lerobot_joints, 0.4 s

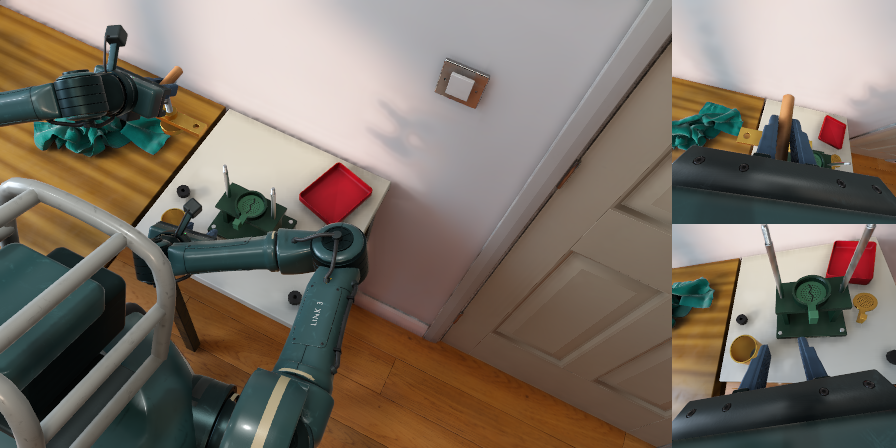R joints 81 2 -104 110 -144 95 110, 418 64 129, 69 2 -72, 3 -100 0, 39. L joints 97 49 -78 115 -122 77 60, 552 162 362, 77 -11 -63, -14 -99 1, 17. Torso joints 412. Base. Camera -45 -272 1138, 49 8 -87, 30 -95 9
{"right_j1.pos": 81.5, "right_j2.pos": 2.4, "right_j3.pos": -103.7, "right_j4.pos": 110.2, "right_j5.pos": -144.1, "right_j6.pos": 95.2, "right_j7.pos": 110.2, "right_grip.pos": 35, "left_j1.pos": 96.9, "left_j2.pos": 48.6, "left_j3.pos": -77.6, "left_j4.pos": 115.3, "left_j5.pos": -121.7, "left_j6.pos": 77.0, "left_j7.pos": 60.4, "left_grip.pos": 15, "t1.pos": 412.4, "forward.pos": 0.0, "left.pos": 0.0, "turn_left.pos": 0.0}

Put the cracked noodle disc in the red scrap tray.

{"right_j1.pos": 82.7, "right_j2.pos": 7.9, "right_j3.pos": -100.3, "right_j4.pos": 109.5, "right_j5.pos": -137.7, "right_j6.pos": 97.6, "right_j7.pos": 111.1, "right_grip.pos": 30, "left_j1.pos": 96.9, "left_j2.pos": 48.7, "left_j3.pos": -77.6, "left_j4.pos": 115.4, "left_j5.pos": -121.8, "left_j6.pos": 77.1, "left_j7.pos": 60.5, "left_grip.pos": 1, "t1.pos": 413.0, "forward.pos": -0.1, "left.pos": -0.2, "turn_left.pos": 0.0}
